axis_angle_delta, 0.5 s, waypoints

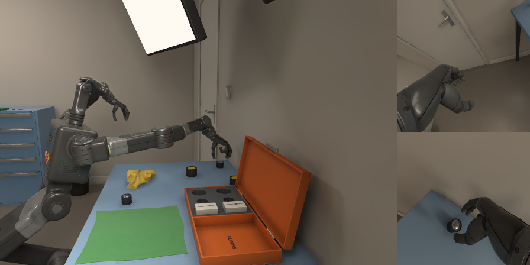R 798 -231 844, 0 0 -100, 91 -42 0, 58, tips 15 10 125, 24 84 125, 6 83 125, -10 40 66, -21 39 60. L 430 375 1014, 0 0 -100, -100 0 0, 57, tips 15 -11 124, 21 -83 126, 4 -83 125, -12 -84 122, -27 -85 109. Base. Camera -112 -1374 1267, 54 82 -19, 83 -55 0

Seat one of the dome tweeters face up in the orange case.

right position: -0.1 0.0 -3.1; rotation: -0.09 0.99 0.05 0.3; gripper: 5.8; thumb: 0.0 -0.1 0.0; index: 0.0 -0.1 0.0; middle: 0.0 0.1 0.0; ring: 0.0 0.0 0.0; little: 0.0 0.1 -0.1
left position: 0.0 0.0 0.0; rotation: 0.98 -0.18 -0.11 0.1; gripper: 5.7; thumb: 0.0 0.0 0.0; index: 0.0 0.0 0.0; middle: 0.0 -0.1 0.0; ring: 0.0 0.0 0.0
base: 0.0 0.0 0.0
